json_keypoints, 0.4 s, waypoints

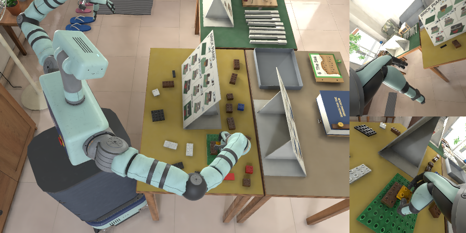R 545 -309 829, -23 4 -97, 55 83 -10, 18, tips 13 16 91, 15 56 92, 5 37 57. L 351 437 1122, 0 0 -100, -100 0 0, 81, tips 13 10 103, 18 -89 104, 3 -90 105. Base. Camera 78 -683 2014, 26 44 -86, 86 -51 0
{"right": {"points": [573.0, -313.0, 945.6, 534.5, -324.6, 830.9, 555.3, -293.0, 827.0], "thumb": [13.4, 15.7, 90.7], "index": [15.0, 55.5, 91.7], "middle": [5.0, 37.1, 57.4]}, "left": {"points": [350.4, 437.3, 1241.9, 300.5, 437.4, 1121.8, 401.1, 437.2, 1122.1], "thumb": [12.7, 10.3, 103.3], "index": [17.8, -89.0, 104.3], "middle": [3.4, -89.5, 105.3]}, "base": [0.0, 0.0, 0.000]}

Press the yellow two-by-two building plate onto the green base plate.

{"right": {"points": [580.5, -318.7, 932.1, 542.8, -330.5, 817.4, 562.7, -300.7, 813.5], "thumb": [13.2, 15.9, 89.6], "index": [14.5, 53.2, 90.9], "middle": [5.0, 36.6, 57.7]}, "left": {"points": [350.8, 438.4, 1241.4, 300.5, 438.4, 1121.5, 401.1, 438.4, 1121.4]}, "base": [-0.1, 0.0, 0.000]}
